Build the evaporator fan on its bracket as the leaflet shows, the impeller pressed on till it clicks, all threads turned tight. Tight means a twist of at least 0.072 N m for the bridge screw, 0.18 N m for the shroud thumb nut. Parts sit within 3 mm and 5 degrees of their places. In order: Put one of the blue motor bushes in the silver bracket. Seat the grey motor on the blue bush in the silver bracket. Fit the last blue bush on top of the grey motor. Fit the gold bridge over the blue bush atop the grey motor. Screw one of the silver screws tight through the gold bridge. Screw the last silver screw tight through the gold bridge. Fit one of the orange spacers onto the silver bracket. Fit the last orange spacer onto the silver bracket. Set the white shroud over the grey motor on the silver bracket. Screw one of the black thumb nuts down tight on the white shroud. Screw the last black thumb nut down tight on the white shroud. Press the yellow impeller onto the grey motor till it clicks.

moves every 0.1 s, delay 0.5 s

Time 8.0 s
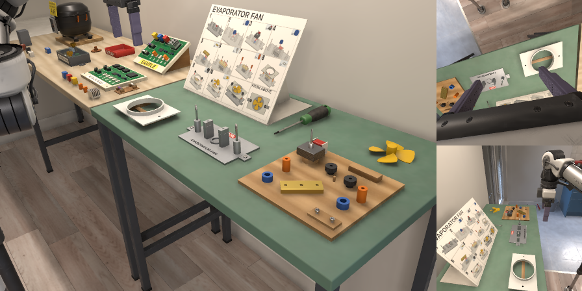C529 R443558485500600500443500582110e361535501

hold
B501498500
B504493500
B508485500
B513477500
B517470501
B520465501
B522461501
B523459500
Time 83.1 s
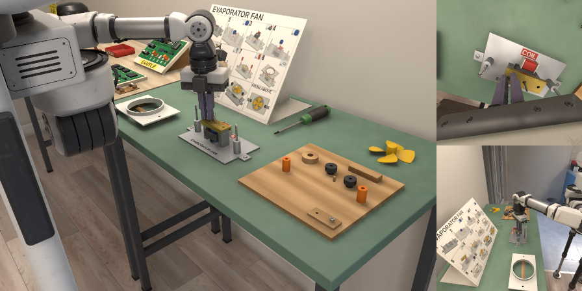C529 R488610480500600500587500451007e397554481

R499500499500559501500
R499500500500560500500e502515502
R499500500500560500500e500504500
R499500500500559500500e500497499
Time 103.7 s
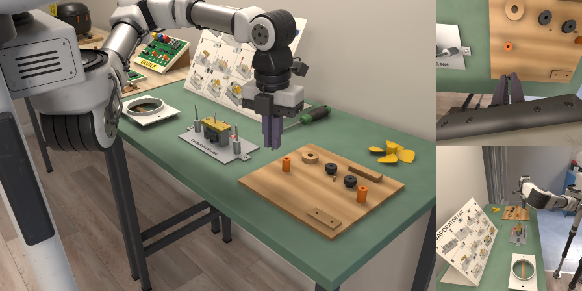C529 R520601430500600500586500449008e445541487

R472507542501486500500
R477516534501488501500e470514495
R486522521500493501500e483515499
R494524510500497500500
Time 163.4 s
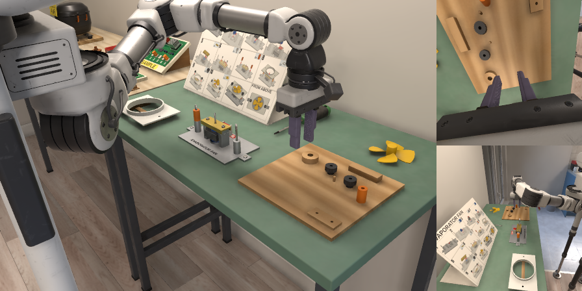C529 R542604425500600500422500438032e471543481

R522513479500500500500
R512510489
hold
hold
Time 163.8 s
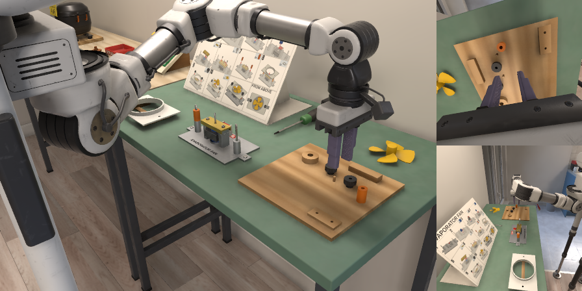C529 R558607409500600500422500438032e491545470

hold
R500505500
R499509501
R499514501
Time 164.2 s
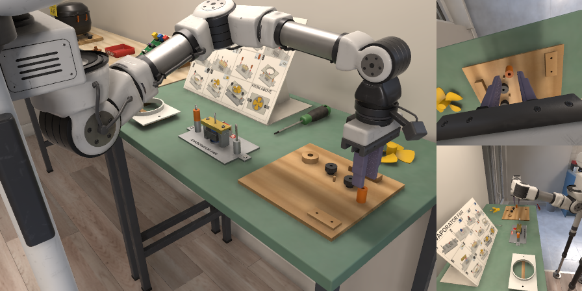C529 R564611403500600500422500438032e498547465

R499515501
R500514500
R500510500
R500505500
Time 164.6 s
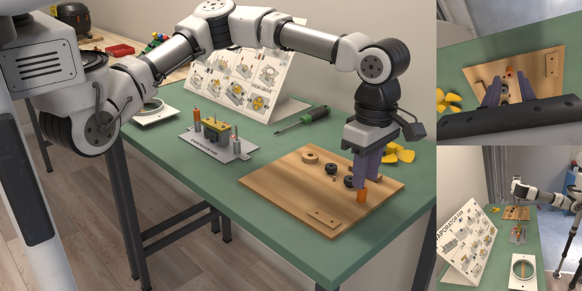C529 R564613403500600500422500438032e498548465

R500502500
hold
R500500500500500500480
hold
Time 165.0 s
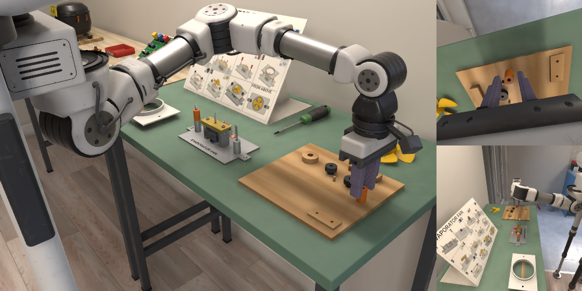C529 R563618403500600500422500438032e498550465

hold
hold
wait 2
R500500500500500500494
hold
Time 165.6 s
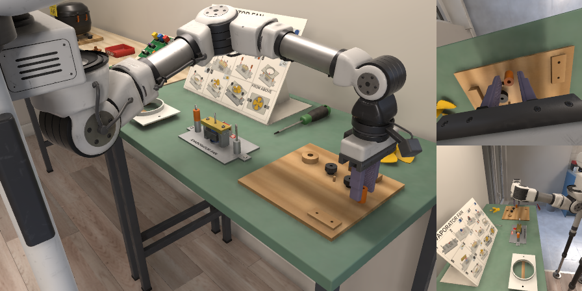C529 R563618403500600500422500438025e498551466

hold
R500495500
R499489501
R492482508
R482477516
R470477526
R462480533
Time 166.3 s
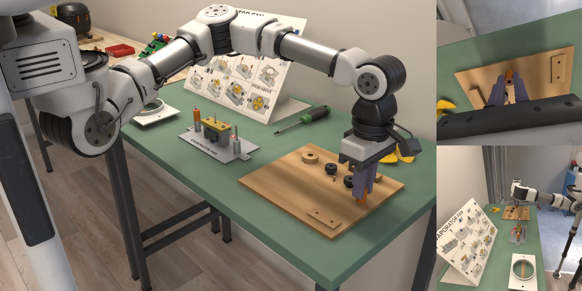C529 R563618403500600500422500438017e498550466

R457484537
R456486537
R456487537
R456488538
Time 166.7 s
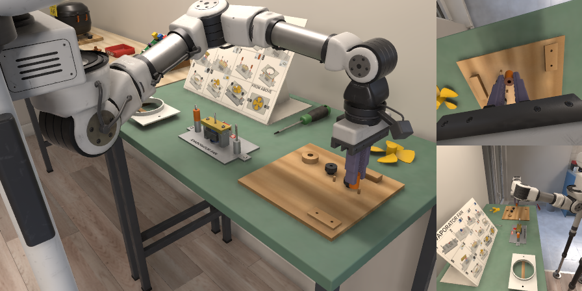C529 R557609410500600500422500438017e490546471

R456488539
R456488538
R456488538
R456489538
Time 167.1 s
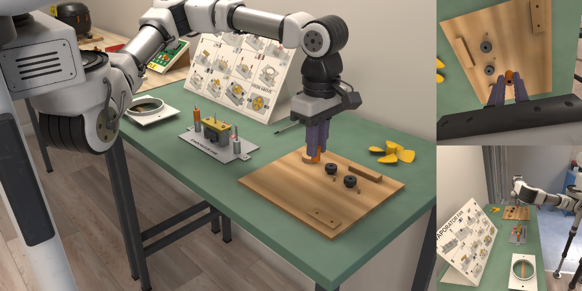C529 R540604425500600500422500438017e469542482

R457491537
R461494534500500500500
R470501525
R481507516
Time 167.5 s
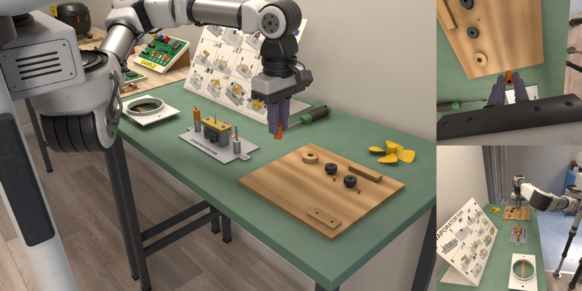C529 R523599442500600500422500438017e445542487

R492507508
hold
R500501500
hold
